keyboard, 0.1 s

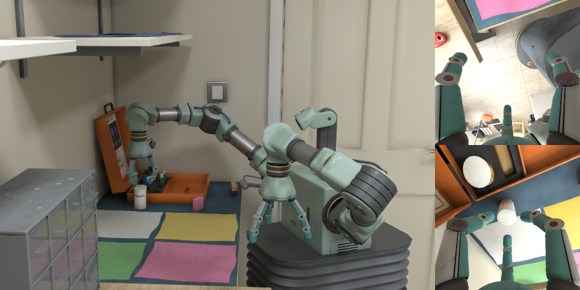R -278 538 1898, 0 100 0, 57 0 -82, 52, tips 0 -35 147, 30 17 147, -29 17 147. L 153 509 1326, 0 100 0, -17 0 99, 142, tips 0 82 147, 71 -41 147, -71 -41 147. Base. Camera 643, 0 21 98, 100 0 0

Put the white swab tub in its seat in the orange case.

R> f5
